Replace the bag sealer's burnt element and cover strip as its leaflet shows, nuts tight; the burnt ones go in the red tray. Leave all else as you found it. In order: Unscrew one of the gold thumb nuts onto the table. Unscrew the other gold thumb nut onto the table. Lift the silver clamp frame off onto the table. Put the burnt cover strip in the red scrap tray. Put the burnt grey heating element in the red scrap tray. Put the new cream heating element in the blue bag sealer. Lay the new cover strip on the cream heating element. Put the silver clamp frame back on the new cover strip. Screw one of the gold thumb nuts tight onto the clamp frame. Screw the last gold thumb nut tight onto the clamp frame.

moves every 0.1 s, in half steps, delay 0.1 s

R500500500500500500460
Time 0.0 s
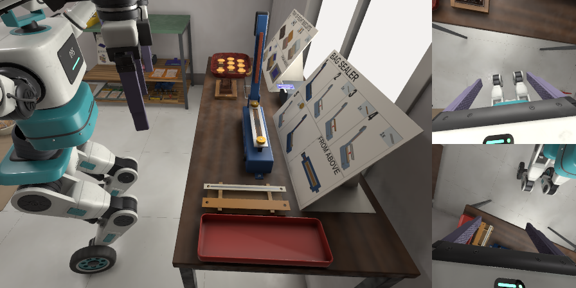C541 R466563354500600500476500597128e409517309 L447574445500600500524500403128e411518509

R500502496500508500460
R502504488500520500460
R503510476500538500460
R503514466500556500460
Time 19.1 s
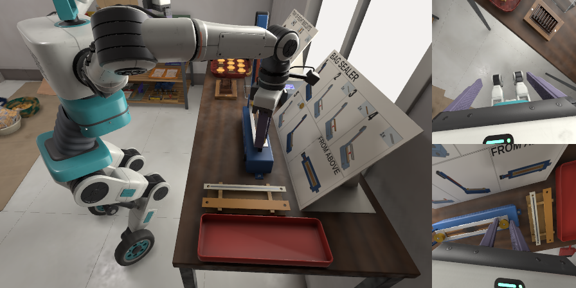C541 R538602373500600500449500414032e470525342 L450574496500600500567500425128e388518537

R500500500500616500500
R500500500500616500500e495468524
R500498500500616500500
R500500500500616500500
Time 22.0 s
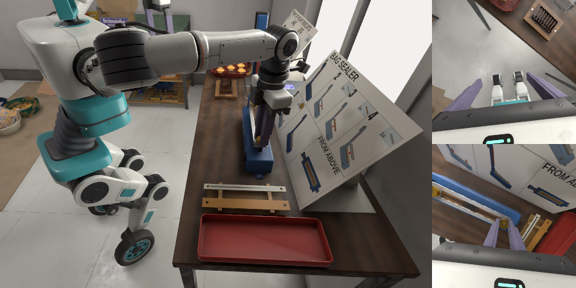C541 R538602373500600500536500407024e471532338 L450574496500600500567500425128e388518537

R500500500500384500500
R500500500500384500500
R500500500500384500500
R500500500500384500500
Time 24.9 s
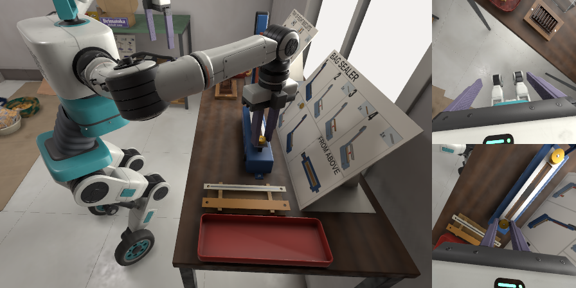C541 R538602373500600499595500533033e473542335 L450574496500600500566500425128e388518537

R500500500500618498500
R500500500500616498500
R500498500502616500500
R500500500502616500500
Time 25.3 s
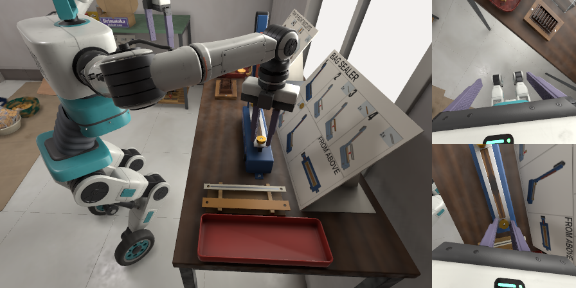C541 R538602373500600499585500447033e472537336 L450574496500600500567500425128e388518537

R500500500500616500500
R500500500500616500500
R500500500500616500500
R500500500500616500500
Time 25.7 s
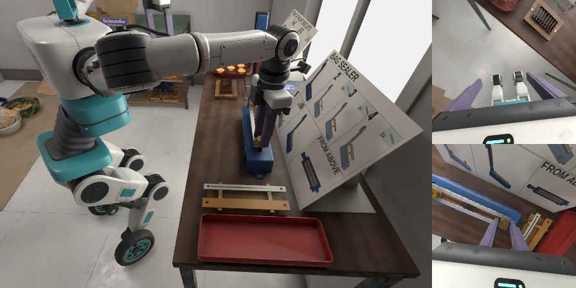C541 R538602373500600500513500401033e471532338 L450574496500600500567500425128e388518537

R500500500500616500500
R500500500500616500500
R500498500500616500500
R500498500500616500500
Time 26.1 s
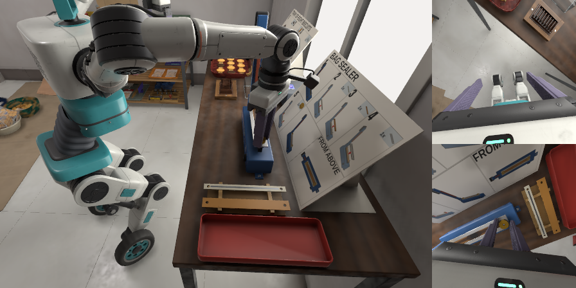C541 R538602373500600500432500427033e470525342 L450574496500600500567500425128e388518537

R500500500500616500500
R500500500500616500500
R500500500500616500500
R500500500500616500500
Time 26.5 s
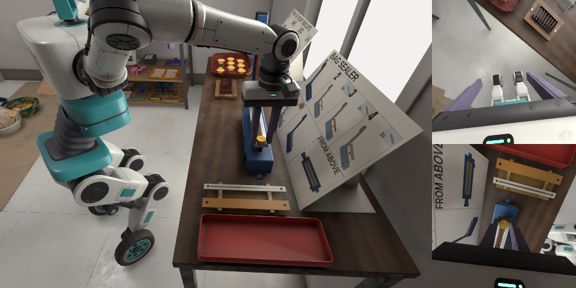C541 R538602373500600500400500507033e469517348 L450574496500600500566500425128e388518537

R500500500500608500500
R500500500500566500500
R500500500500522500500
R500500500
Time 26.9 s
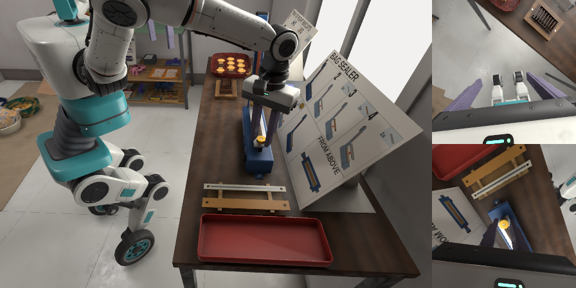C541 R538602373500600500423500564033e469510355 L450574496500600500567500425128e388518537

hold
R500500500500500500483
R500500500500498500500
hold
R500500500500492500500
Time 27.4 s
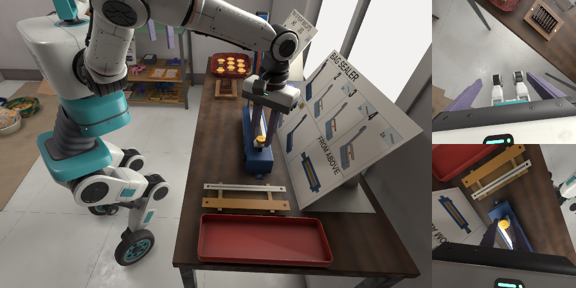C541 R538602373500600500423500564026e469510355 L450574496500600500566500425128e388518537

R500500500500478500500
R500500500500442500500
R500498500500404500500
R500498500500386500500
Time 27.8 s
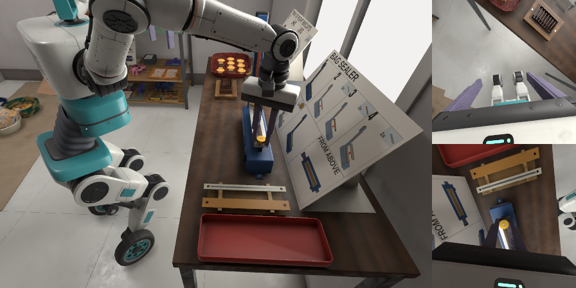C541 R538602373500600500407500536025e469512353 L450574496500600500567500425128e388518537

R500498500500384500500
R500498500500384500500
R500500500500384500500
R500500500500384500500
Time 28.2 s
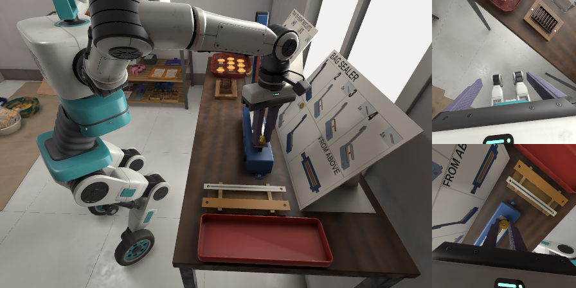C541 R538602373500600500413500451025e469520345 L450574496500600500567500425128e387518537

R500498500500384500500
R500498500500384500500
R500498500500384500500
R500500500500384500500
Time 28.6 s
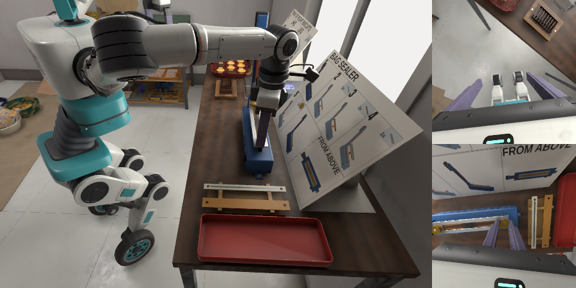C541 R538602373500600500482500402025e470527340 L450574496500600500566500425128e388518537

R500500500500384500500
R500500500500384500500
R500500500500384500500
R500500500500384500500
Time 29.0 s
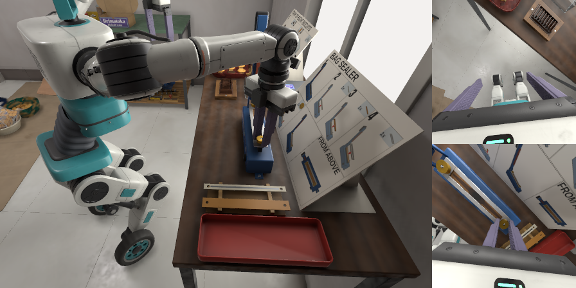C541 R538602373500600500565500424025e471534337 L450574496500600500567500425128e388518537

R500498500500384500500
R500500500500384500500
R500500500500384500500
R500500500500384500500
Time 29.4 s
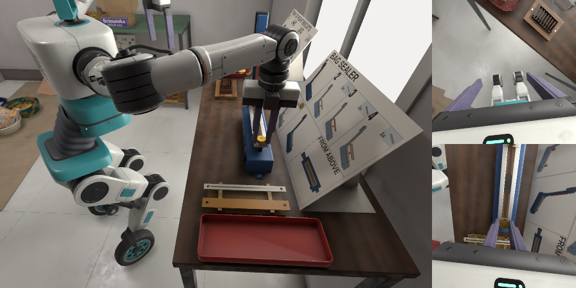C541 R538602373500600500600500501025e472539336 L450574496500600500567500425128e388518537

R500500500500384500500
R500500500500382500500
R500498500500382500500
R500498500500384500500
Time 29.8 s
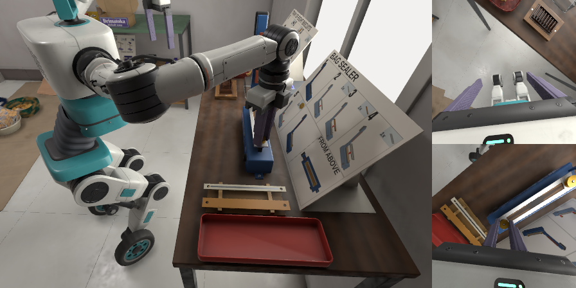C541 R538602373500600500562500578025e473543335 L450574496500600500567500425128e388518537

R500498500500384500500
R500500500500384500500
R500500500500392500500
R500500500500432500500
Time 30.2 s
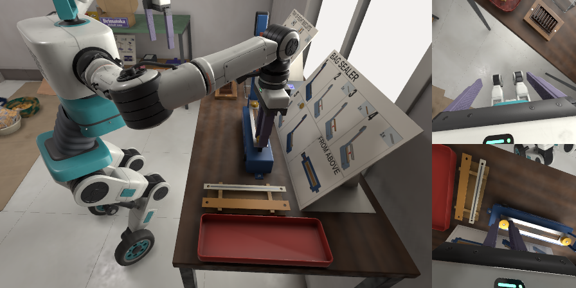C541 R538602373500600500480500598025e474546335 L450574496500600500567500425128e388518537

R500500500500476500500
hold
hold
R500500500500502500510
R500500500500504500507
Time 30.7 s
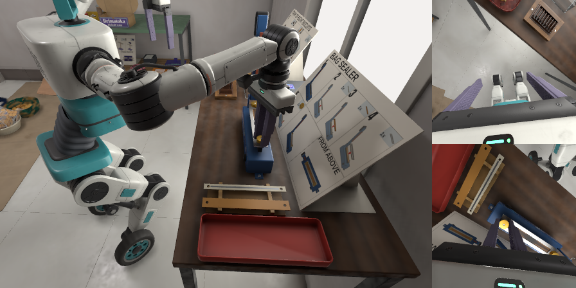C541 R538602373500600500461500592025e474546335 L450574496500600500567500425128e388518537

R500500500500508500500
R500500500500520500500
R500500500500558500500
R500500500500596500500
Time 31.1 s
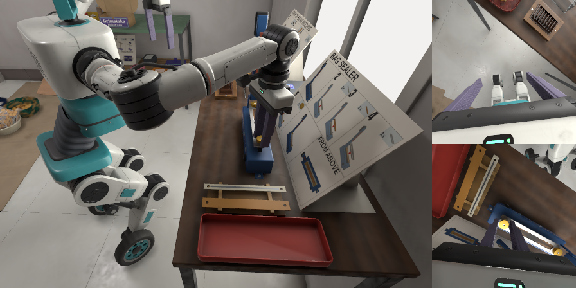C541 R538602373500600500474500597032e474546335 L450574496500600500566500425128e388518537

R500500500500612500500e498496500
R500500500500616500500
R500500500500616500500
R500498500500616500500
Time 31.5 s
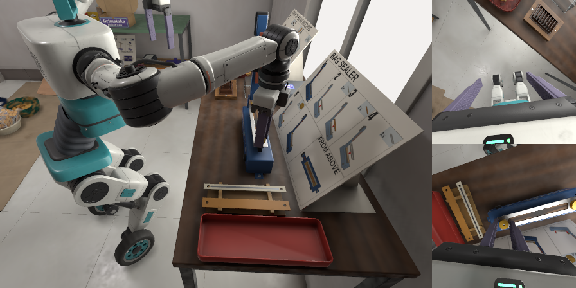C541 R538602373500600500555500584032e474545335 L450574496500600500567500425128e388518537

R500498500500618500500
R500500500500618500500
R500500500500616500500
R500500500500616498500
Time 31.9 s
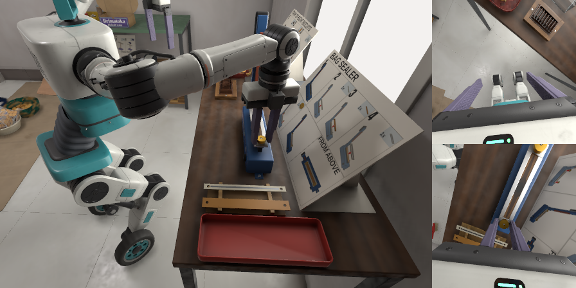C541 R538601373499600500599501510032e473541335 L450574496500600500567500425128e388518537

R500500502500616498500
R500500500500616500500
R500500500500616500500
R500500500500616500500
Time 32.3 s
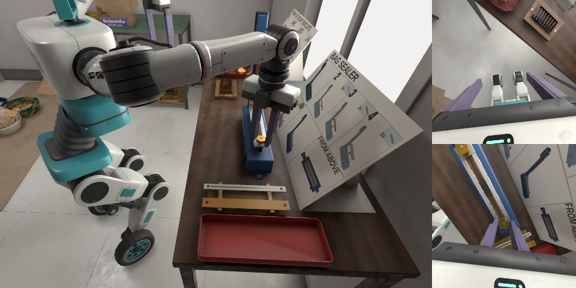C541 R538602373500600499571500430032e472536337 L450574496500600500567500425128e388518537

R500500500502616500500
R502500500500616498500
R500500500500616498500
R498500500500616500500
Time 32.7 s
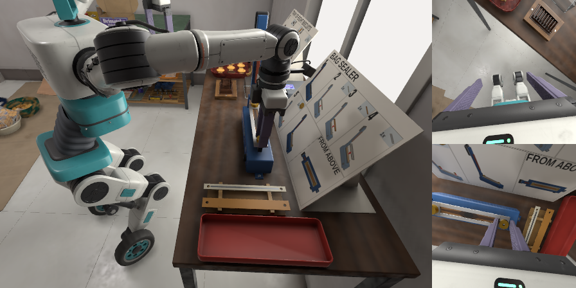C541 R538602373500600500491500400032e471530339 L450574496500600500566500425128e388518537

R500498500500616500500
R500498500500616500500
R500500500500616500500
R500500500500616500500
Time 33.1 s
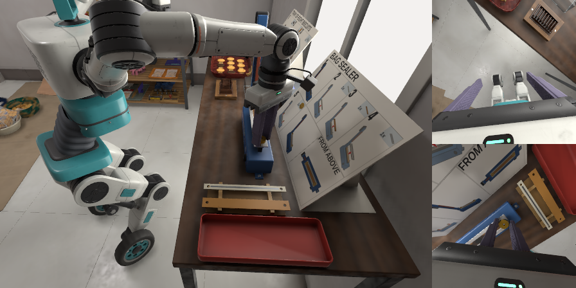C541 R538601373500600500417500444032e470523343 L450574496500600500567500425128e388518537

R500500500500616500500
R500500500500616500500
R500500500500616500500
R500500500500608500500
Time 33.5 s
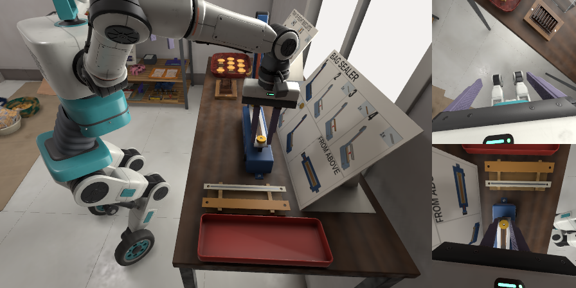C541 R538602373500600500404500528032e469515350 L450574496500600500567500425128e388518537

R500498500500566500500
R500500500500522500500
hold
R500500500500500500500
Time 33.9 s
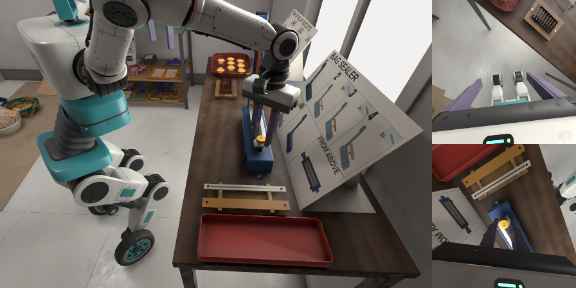C541 R538602373500600500423500564032e469510355 L450574496500600500566500425128e388518537

hold
R500498500500500500483
R500500500500498500500
R500500500500496500500
R500500500500492500500
R500500500500480500500
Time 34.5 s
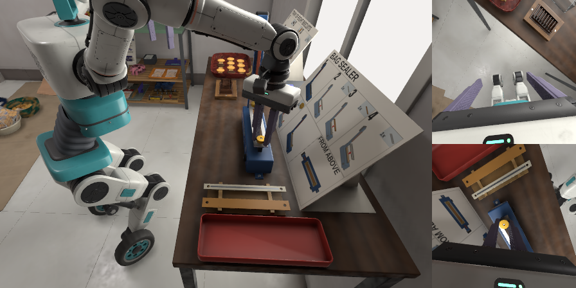C541 R538601373500600500422500563025e469510355 L450574496500600500566500425128e388518537

R500500500500444500500e499522474
R500500500500408500500
R500500500502392500500
R500500500502388500500
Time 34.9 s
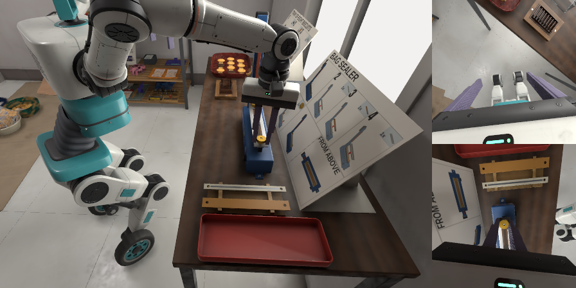C541 R538601373500600500401500517025e469515350 L450574496500600500567500425128e388518537

R500500500500388500500
R500500500500388500500
R500500500500388500500
R500500500500388500500
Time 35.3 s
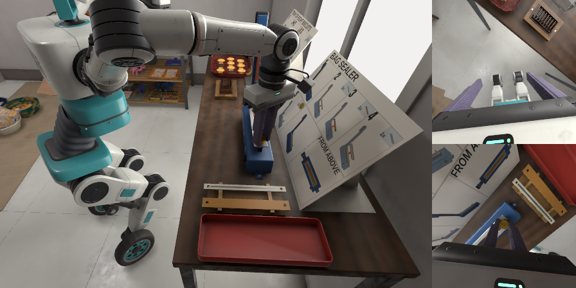C541 R538601373500600500422500437025e470522344 L450574496500600500567500425128e387518537

R500500500500388500500
R500500500500388500500
R500500500500388500500
R500500500500388500500
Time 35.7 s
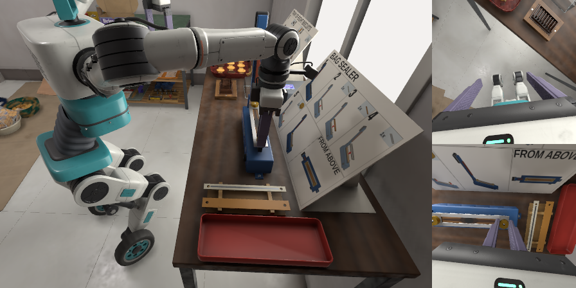C541 R538601373500600500496500400025e471529339 L450574496500600500567500425128e387518537

R500500500500388500500
R500500500500388500500
R500500500500388500500
R500500500500388500500
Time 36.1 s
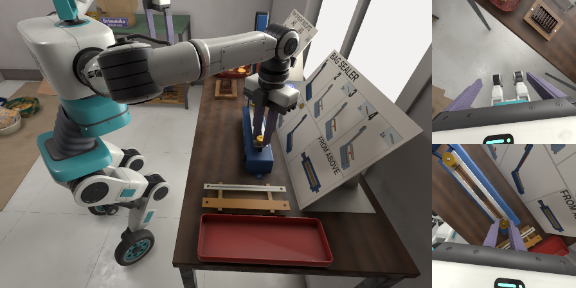C541 R538601373500600500573500431025e472535337 L450574496500600500567500425128e388518537

R500500500500388500500
R500500500500388500500
R500500500500388500500
R500500500500388500500
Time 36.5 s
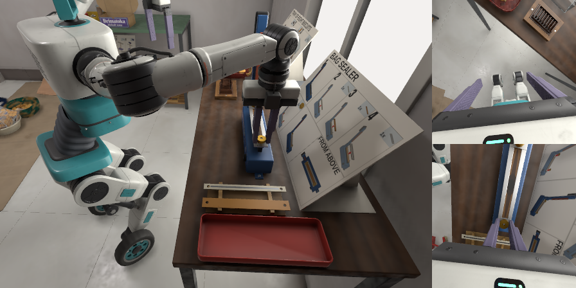C541 R538601373500600500600500509025e473540335 L450574496500600500567500425128e388518537

R500498500500388500500
R500498500500388500500
R500496500500388500500
R500496500500388500500
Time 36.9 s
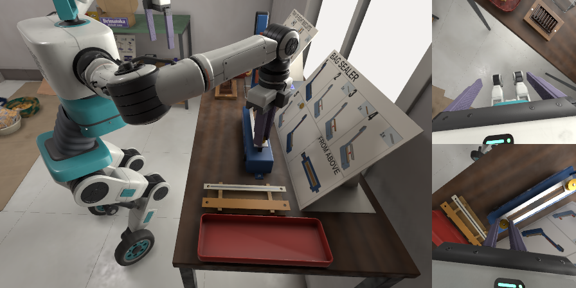C541 R538601373500600500559500581025e474543335 L450574496500600500567500425128e388518537

R500494500500388500500
R500492500500396500500
R500494500500434500500
hold
